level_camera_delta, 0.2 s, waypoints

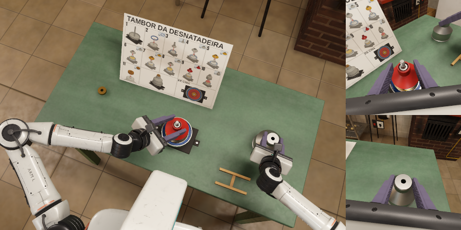R 374 1114 329, 32 64 70, 91 0 -41, 49. L 16 1069 369, 66 59 47, 58 0 -81, 57. Camera 1210, 0 93 36, 100 0 0

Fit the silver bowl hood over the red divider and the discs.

R486478502500496500490 L488481492
